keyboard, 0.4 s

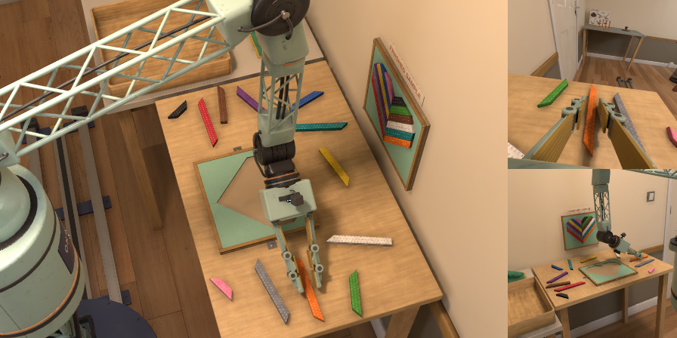R 83 1508 729, 22 58 -79, -96 0 -27, 32. Camera 2343, -3 82 58, 100 3 0

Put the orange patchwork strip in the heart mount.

> x32
